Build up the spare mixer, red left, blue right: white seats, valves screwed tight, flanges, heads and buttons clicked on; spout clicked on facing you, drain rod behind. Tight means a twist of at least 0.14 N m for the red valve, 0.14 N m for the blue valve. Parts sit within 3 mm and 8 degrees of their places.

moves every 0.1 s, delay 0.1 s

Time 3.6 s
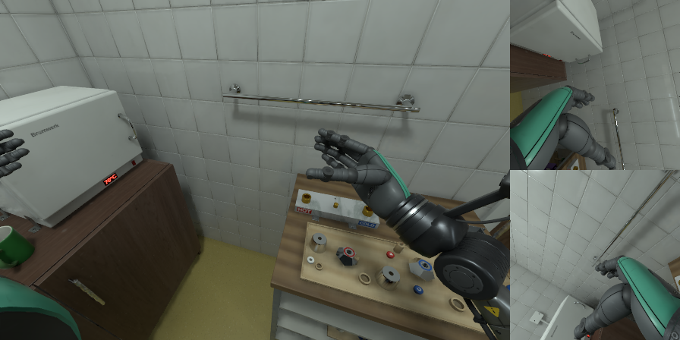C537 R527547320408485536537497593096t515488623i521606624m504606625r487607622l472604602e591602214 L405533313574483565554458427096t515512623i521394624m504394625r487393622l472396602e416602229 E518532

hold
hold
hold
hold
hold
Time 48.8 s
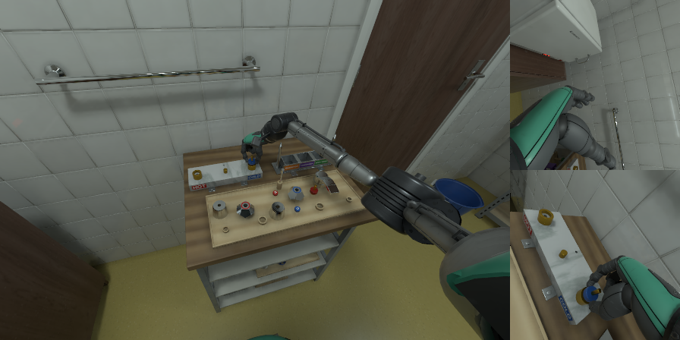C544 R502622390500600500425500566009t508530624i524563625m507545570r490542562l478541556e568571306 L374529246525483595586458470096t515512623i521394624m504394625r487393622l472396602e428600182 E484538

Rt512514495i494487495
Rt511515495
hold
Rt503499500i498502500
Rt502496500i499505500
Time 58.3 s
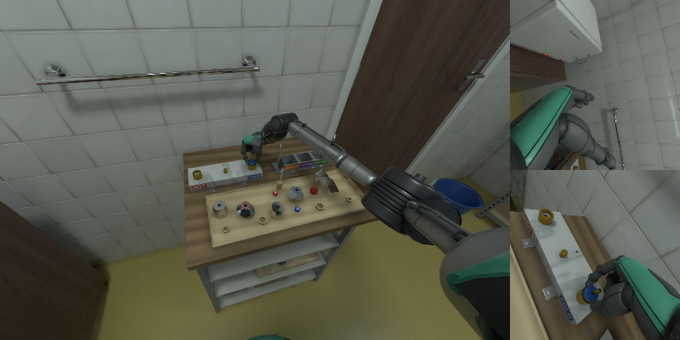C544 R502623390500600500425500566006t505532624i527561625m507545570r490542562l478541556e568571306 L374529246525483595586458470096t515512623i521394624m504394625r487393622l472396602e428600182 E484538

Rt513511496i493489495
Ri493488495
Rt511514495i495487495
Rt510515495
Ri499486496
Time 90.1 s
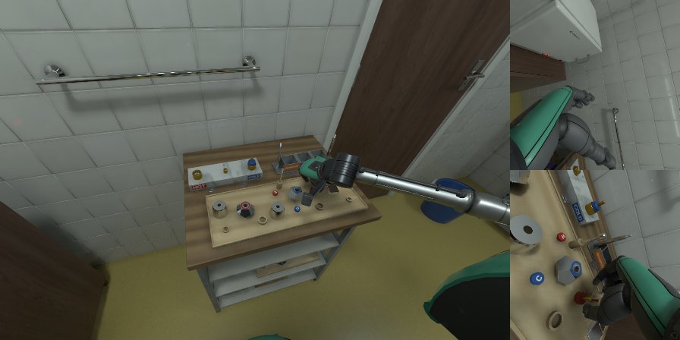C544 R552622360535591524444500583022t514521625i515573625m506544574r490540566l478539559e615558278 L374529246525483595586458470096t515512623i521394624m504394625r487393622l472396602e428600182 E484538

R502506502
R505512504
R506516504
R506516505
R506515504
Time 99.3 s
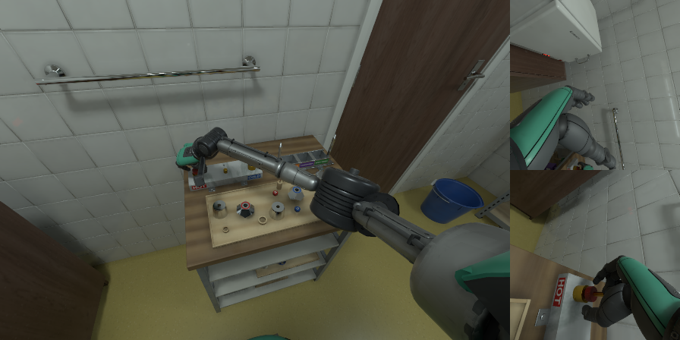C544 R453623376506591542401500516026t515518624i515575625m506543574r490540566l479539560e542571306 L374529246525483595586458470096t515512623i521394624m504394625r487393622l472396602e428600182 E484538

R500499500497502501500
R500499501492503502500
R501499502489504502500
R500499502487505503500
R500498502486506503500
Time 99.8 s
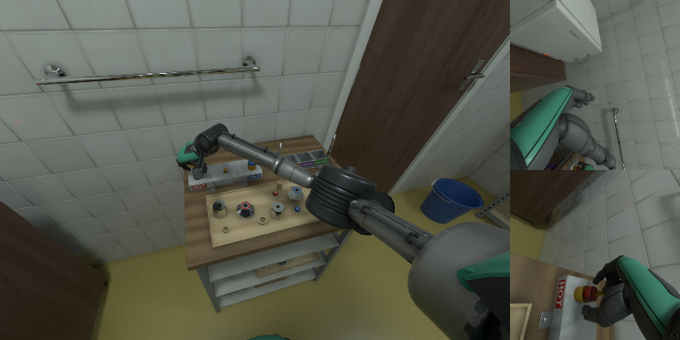C544 R453623376505596527402499522026t515518624i515575625m506543574r490540566l478539560e539569306 L374529246525483595586458470096t515512623i521394624m504394625r487393622l472396602e428600182 E484538

R500498502486506503500
R501499502487506503500
R501499502488505503500
R500499502490504502500
R500500501493503502500
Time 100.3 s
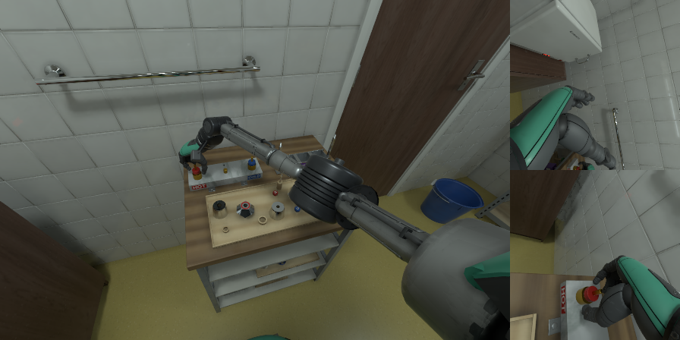C544 R453622376501600503405500532026t515518624i515575625m506543574r490540566l478539560e530563306 L374529246525483595586458470096t515512623i521394624m504394625r487393622l472396602e428600182 E484538

hold
R501500500499500500500
hold
hold
R500499500
R500498501
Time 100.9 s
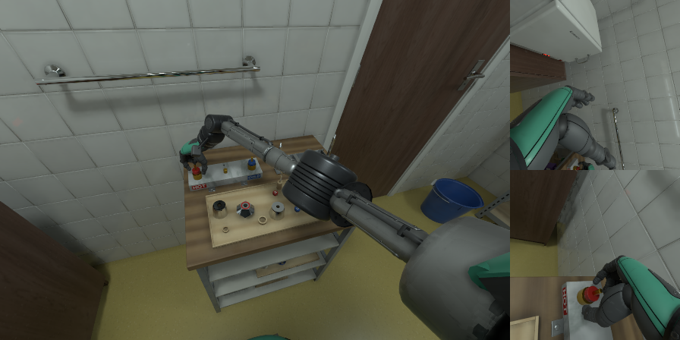C544 R453622376500600500405500533026t515518624i515575625m506543574r490540566l478539560e529562306 L374529246525483595586458470096t515512623i521394624m504394625r487393622l472396602e428600182 E484538

hold
hold
hold
Rt500505500i500495500
hold
R500500500i500495500
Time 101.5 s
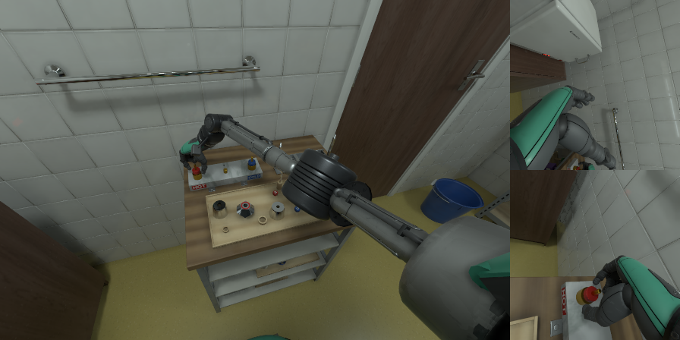C544 R453622376500600500405500533021t515522624i515572625m506543574r490540566l478539560e529562306 L374529246525483595586458470096t515512623i521394624m504394625r487393622l472396602e428600182 E484538

Rt500504500i500495500
Ri500495500
Rt500504500i500495500
Rt500504500i500495500
Rt500504500i500499500
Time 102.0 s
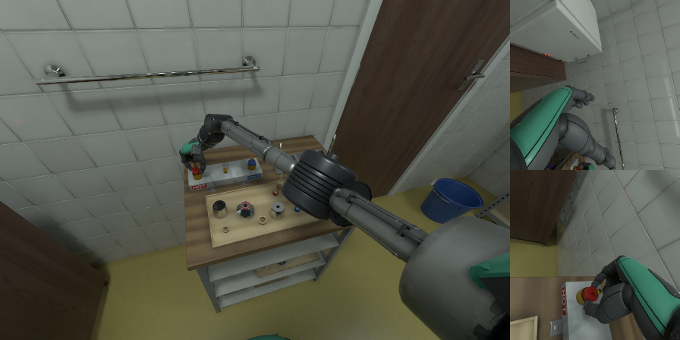C544 R453622376500600500405500533013t515527625i515566626m506543574r490540566l478539560e529562306 L374529246525483595586458470096t515512623i521394624m504394625r487393622l472396602e428600182 E484538

Rt500502499i500497499
Rt500506499i501492498m500500499r500500499l501501498
Rt501511497i502487496m500500497r500500497l501500497
Rt501512497i502486496l501500497
Rt501513497m500500497r500500497l501500497
Rm500500497r500500497
Rm500500497r500500497l500500498
Rm500500497r500500497l500500498
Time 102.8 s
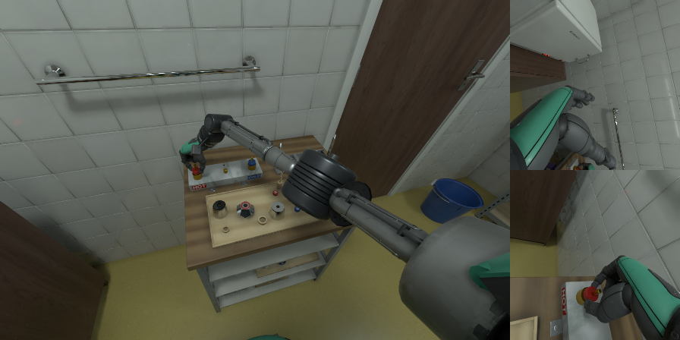C544 R453622376501600500405500533011t515528624i516565625m506544569r490540561l479539555e529562306 L374529246525483595586458470096t515512623i521394624m504394625r487393622l472396602e428600182 E484538

hold
Rm500500497r500501497l500501498
hold
Rm500500497l500501498
hold
Rm500501498r500501499l500501499
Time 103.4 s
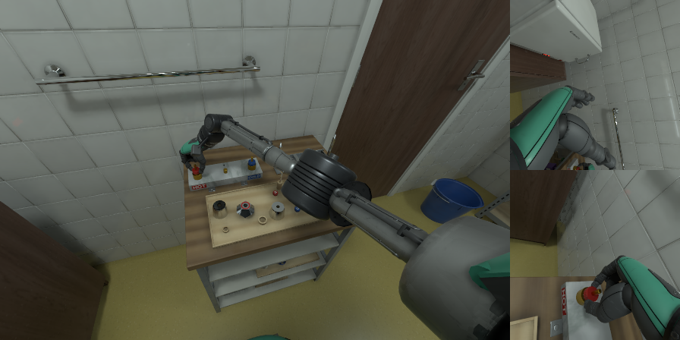C544 R453622376501600500405500533011t515528624i515565625m506544564r490541557l479540552e529562306 L374529246525483595586458470096t515512623i521394624m504394625r487393622l472396602e428600182 E484538

hold
hold
Rr499501499
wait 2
Rt501507498i501494498m500500501r500499501l500500501
Rt500496500i500504500m500500502r501499502l500499502
Rt498495500i502504500m500500503r501499503
Rt493497500i507502500m500500503l501499502
Rt487502500i512498500r500500502
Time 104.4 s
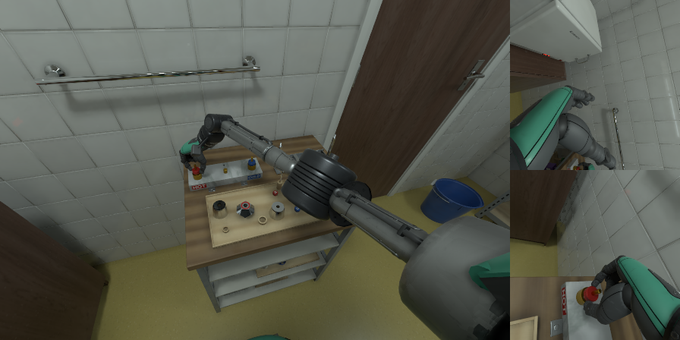C544 R453622376501600500405500533017t513524624i518568625m506545566r491541559l478540553e529562306 L374529246525483595586458470096t515512623i521394624m504394625r487393622l472396602e428600182 E484538

Rt485507500i513494500m500500502l501500502
Rt490508500i509492500r500500502
Rt499510500i501491499l500500501
Rt508512499i495488497m500500501
Rt511514498i493487496l500500501
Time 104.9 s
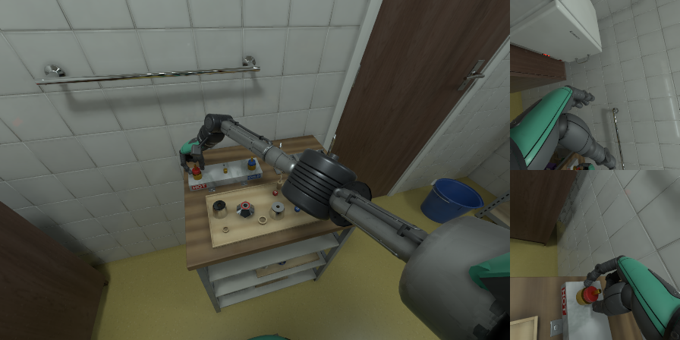C544 R453622376501600500405500533002t500534624i530558625m506545568r491541561l479540555e529562306 L374529246525483595586458470096t515512623i521394624m504394625r487393622l472396602e428600182 E484538

Rt512508499i494490497m500500501r500500501
Ri494491497
Rt512508498
Rt512509498i493490496m500500501
Rt513510497i493490495
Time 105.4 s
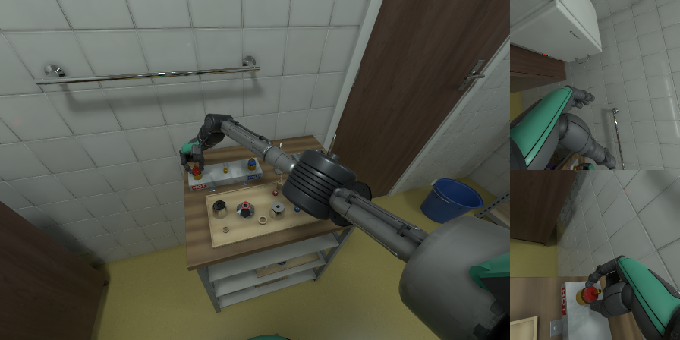C544 R453622376500600500405500533006t504532624i526560626m506544569r491541562l479540556e529562306 L374529246525483595586458470096t515512623i521394624m504394625r487393622l472396602e428600182 E484538

Rt513511496i493490495
Rt513513496i495488495
Rt511514496i496487496
Rt509515496
Rt504499500i498501500
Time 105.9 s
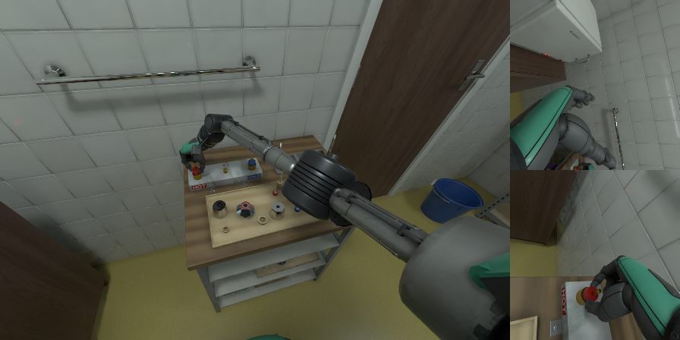C544 R453622376500600500405500533011t514528625i516565626m506544570r491541562l479540556e529562306 L374529246525483595586458470096t515512623i521394624m504394625r487393622l472396602e428600182 E484538

Rt503496500i499504500
Rt501495500i499504500
Rt496497500i504503500
Rt488501500i510499500
Rt484506499i515495499
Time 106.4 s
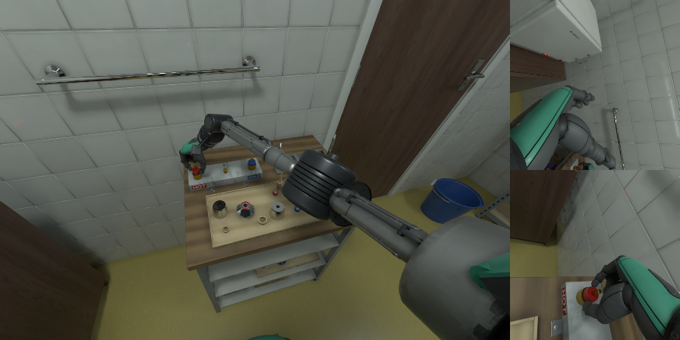C544 R453622376500600500405500533018t511524625i520569626m506545570r491541562l479540556e529562306 L374529246525483595586458470096t515512623i521394624m504394625r487393622l472396602e428600182 E484538

Rt486508499i513492499
Rt494509499i505491499
Rt504511500i497489499
Rt510513499i492487497
Rt513509500
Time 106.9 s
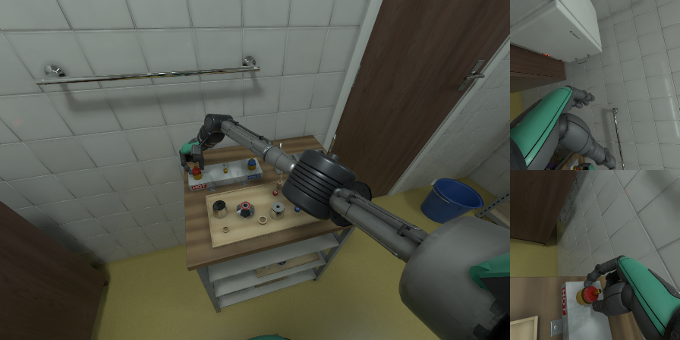C544 R453622376500600500405500533002t500534624i529558625m506545570r491541562l479540556e529562306 L374529246525483595586458470096t515512623i521394624m504394625r487393622l472396602e428600182 E484538

hold
Rt512508499i494491496
Rt512509498
Rt513510497i493490495
Rt512510496i493490495
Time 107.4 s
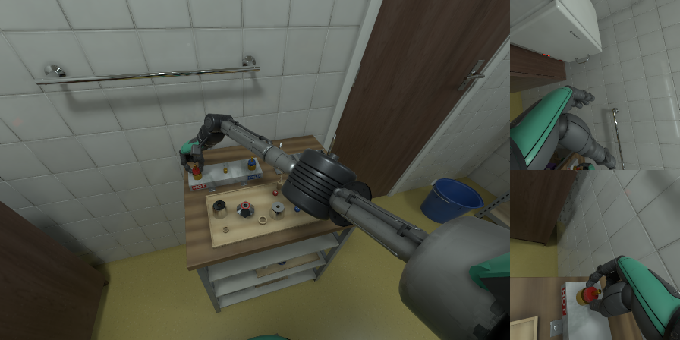C544 R453622376501600500405500533006t506531625i525561625m506545570r491541562l479540556e529562306 L374529246525483595586458470096t515512623i521394624m504394625r487393622l472396602e428600182 E484538

Rt512512496
Rt511513496i495487496
Rt509514495
Rt504500499i497500500
Rt501497500i499503500
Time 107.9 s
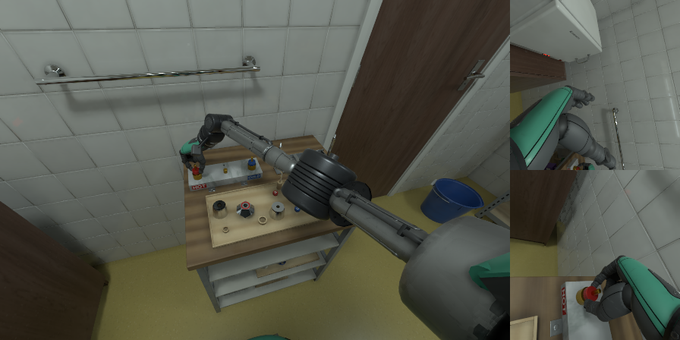C544 R453622376500600500405500533012t516528624i515565626m506544570r491541562l479540556e529562306 L374529246525483595586458470096t515512623i521394624m504394625r487393622l472396602e428600182 E484538

Rt501495500i500504500
Rt498497500i502503500
Rt491499500i507501500
R500500500t485504500i513497500
Rt484507500i514493500
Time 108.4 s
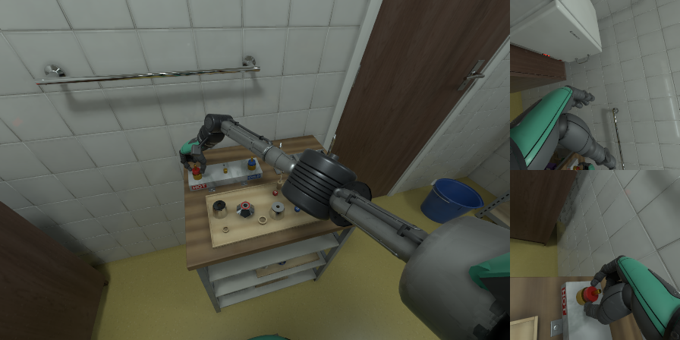C544 R453622376501600500405500533016t507525625i523568626m506545570r491541562l479540556e529562306 L374529246525483595586458470096t515512623i521394624m504394625r487393622l472396602e428600182 E484538

Rt491509499i509492499
Rt501511499i501490498
Rt509513499i494487497
Rt511513498i493487496
Rt512508500i494491497
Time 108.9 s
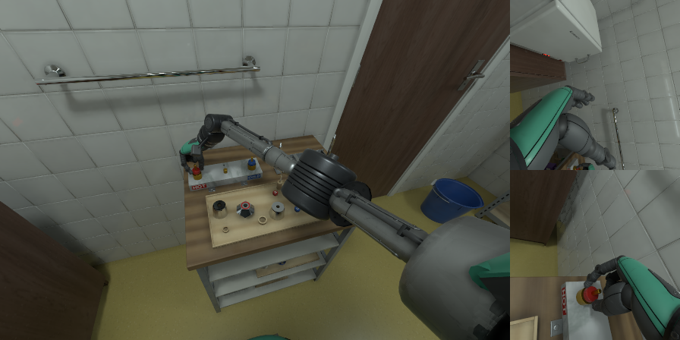C544 R453622376500600500405500533001t501535624i529558625m506545570r491541562l479540556e528562306 L374529246525483595586458470096t515512623i521394624m504394625r487393622l472396602e428600182 E484538

Rt512508499i494491496
Rt512508498i493491496
Rt513509498i493491496
Rt513510497i493490496
Rt514512496i494489495
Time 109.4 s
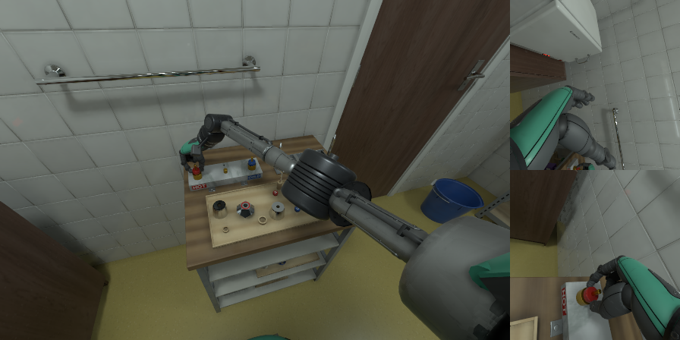C544 R453622376500600500405500533008t506530625i523562626m506545570r491541562l479540556e529562306 L374529246525483595586458470096t515512623i521394624m504394625r487393622l472396602e428600182 E484538

Ri495488495
Rt511515495i496487495
Ri498486496
Rt503498500i498502500
Rt501495500i499505500
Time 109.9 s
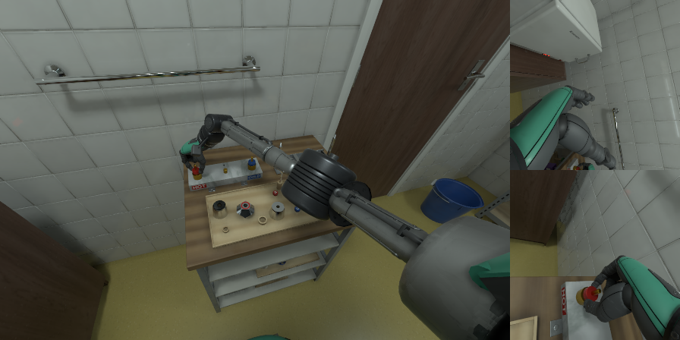C544 R453622376500600500405500533012t516528625i515565625m506545570r491541562l479540556e528562306 L374529246525483595586458470096t515512623i521394624m504394625r487393622l472396602e428600182 E484538

Rt500495500i500504500
Rt494498500i505502500
Rt487502500i512498500
Rt484507500i515494500
Rt488509500i512492500
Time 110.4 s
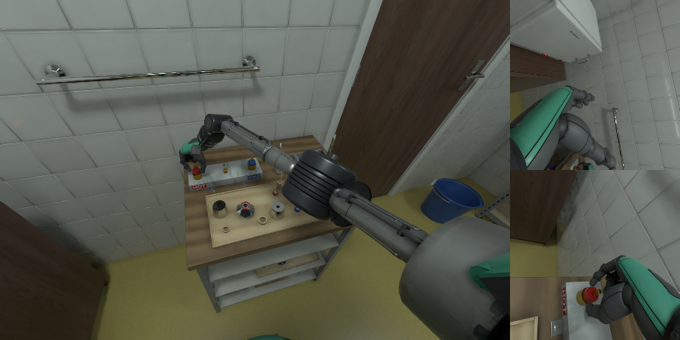C544 R453622376500600500405500533014t504526625i527566626m506545570r491541562l479540556e529562306 L374529246525483595586458470096t515512623i521394624m504394625r487393622l472396602e428600182 E484538

Rt497510499i504491499
Rt506512499i496489498
Rt510513498i492487496
R500500500t512508500i494490497
Rt512508499i494491496
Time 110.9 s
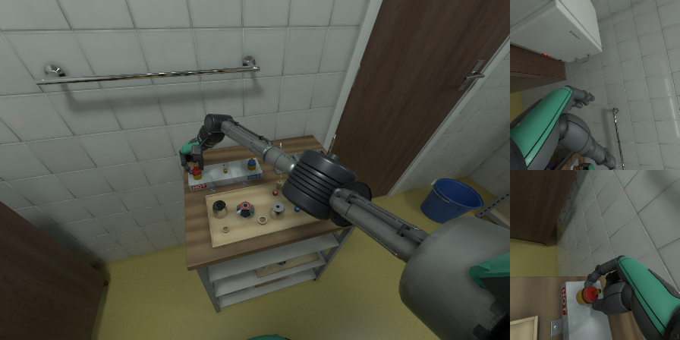C544 R453622376500600500405500533002t501535625i529558625m506545570r491541562l479540556e528562306 L374529246525483595586458470096t515512623i521394624m504394625r487393622l472396602e428600182 E484538

Ri494491496
Rt512509498i493491496
Rt513510497i493490496
Rt513511496i493489495
Rt513513495i494488495
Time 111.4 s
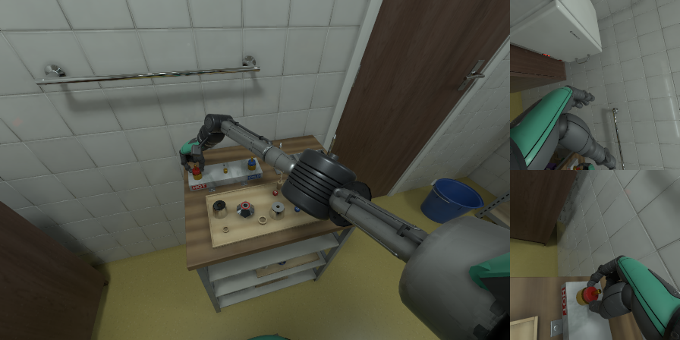C544 R453622376500600500405500533009t508530625i522563626m506545570r491541562l479540556e528562306 L374529246525483595586458470096t515512623i521394624m504394625r487393622l472396602e428600182 E484538

Rt512514495i496487495
Ri498486496
Rt504500500i498501500
Rt502497500i499504500
Rt501495500i500504500
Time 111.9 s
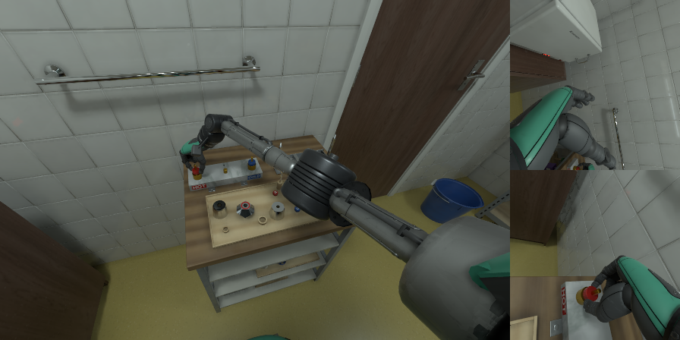C544 R453622376500600500405500533014t516527625i515567625m506545570r491541562l479540556e528562306 L374529246525483595586458470096t515512623i521394624m504394625r487393622l472396602e428600182 E484538

Rt497497500i503503500
Rt489500500i509500500
Rt484505500i514495500
Rt485508500i514492500
Rt493509499i507492499
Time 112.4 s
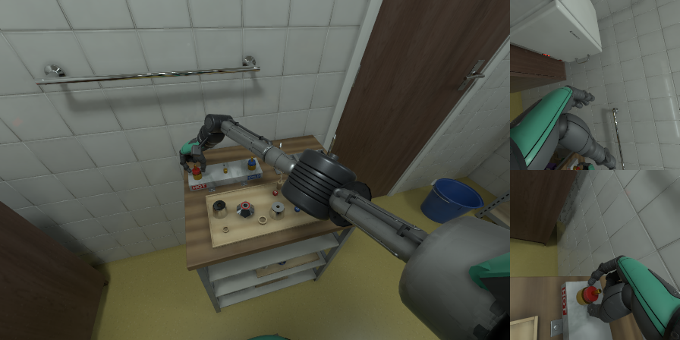C544 R453622376501600500405500533012t501528625i530565626m506545570r491541562l479540556e528562306 L374529246525483595586458470096t515512623i521394624m504394625r487393622l472396602e428600182 E484538

Rt502511499i498490498
Rt510513499i493487497
Rt511512498i493487496
Rt512508499i494491497
Ri494491496
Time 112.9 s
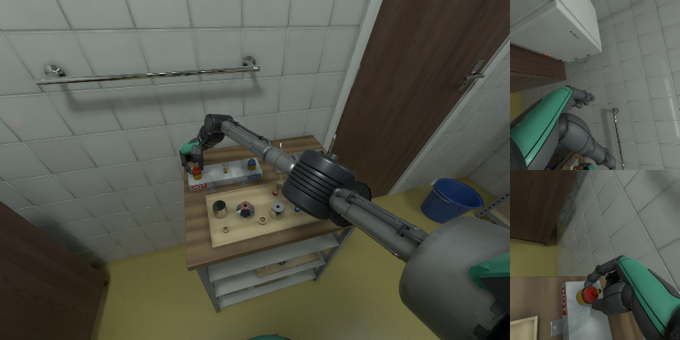C544 R453622376500600500405500533002t502535624i529558625m506545570r491541562l479540556e528562306 L374529246525483595586458470096t515512623i521394624m504394625r487393622l472396602e428600182 E484538

Rt512508498i493491496
Rt513509497i493490495
Rt513510497i493490496
Rt513512496i494489495
Rt512514496i495488496
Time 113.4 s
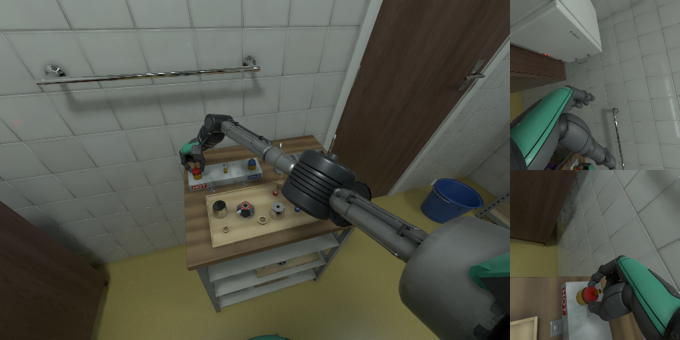C544 R453622376500600500405500533010t509529625i520563626m506545570r491541562l479540556e528562306 L374529246525483595586458470096t515512623i521394624m504394625r487393622l472396602e428600182 E484538

Rt511515496
hold
Rt503498500i498502500
Rt502495500i499505500
Rt499495499
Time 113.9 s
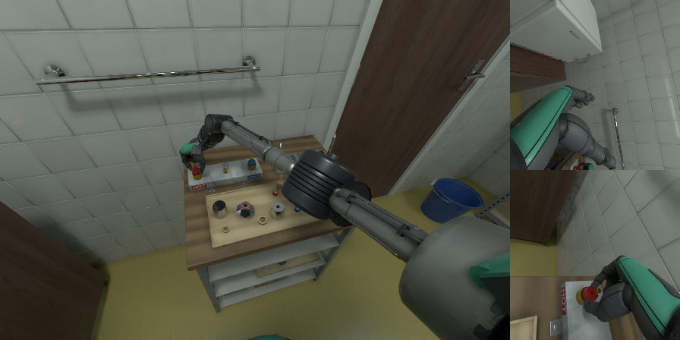C544 R453622376500600500405500533015t516526625i515567626m506545570r491541562l479540556e528562306 L374529246525483595586458470096t515512623i521394624m504394625r487393622l472396602e428600182 E484538

Rt493498499i506502499
R500500500t486503500i513497500
Rt484507500i515493500
Rt489509500i510492500
Rt499510500i502491499
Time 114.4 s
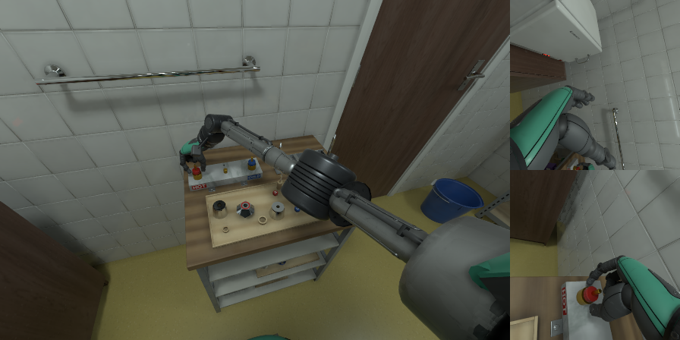C544 R453622376501600500405500533009t499530624i531563626m506545570r491541562l479540556e528562306 L374529246525483595586458470096t515512623i521394624m504394625r487393622l472396602e428600182 E484538

Rt507512499i495488497
Rt511513498i492486496
Rt512508499i494490497
Ri494491497
Rt512508499i494491496
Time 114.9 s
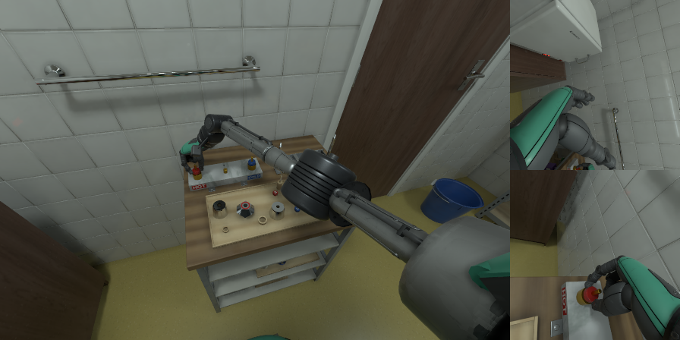C544 R453622376500600500405500533003t502533625i528559626m506545570r491541562l479540556e528562306 L374529246525483595586458470096t515512623i521394624m504394625r487393622l472396602e428600182 E484538

Rt513509498i494491496
Rt513511496i494490495
Rt513512496i494489495
Rt512513496i494488496
Rt511514496
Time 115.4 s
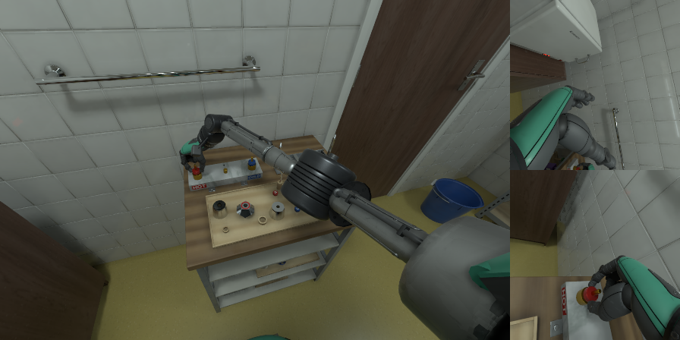C544 R453622376500600500405500533010t511529625i519564625m506545570r491541562l479540556e528562306 L374529246525483595586458470096t515512623i521394624m504394625r487393622l472396602e428600182 E484538

hold
Rt504499500i498501500
Rt503496499i498504499
Rt502495499i499504499
Rt496497500i503503500
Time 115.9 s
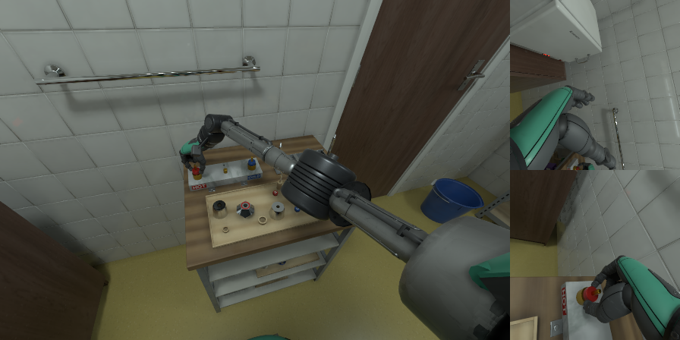C544 R453622376500600500405500533016t517525624i515568625m506545570r491541562l479540556e528562306 L374529246525483595586458470096t515512623i521394624m504394625r487393622l472396602e428600182 E484538

Rt488501500i510500500
Rt484506500i515495500
Rt486508500i514492500
Rt495509500i506491500
Rt504512499i497489498
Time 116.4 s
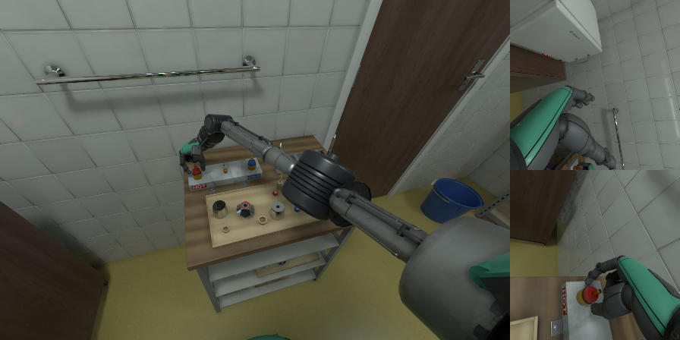C544 R453622376501600500405500533007t499531625i532561625m506545570r491541562l479540556e528562306 L374529246525483595586458470096t515512623i521394624m504394625r487393622l472396602e428600182 E484538

Rt510514498i492486496
Rt512509500i493490497
hold
R500500500t512508499i494491496
Rt512509497i493491495
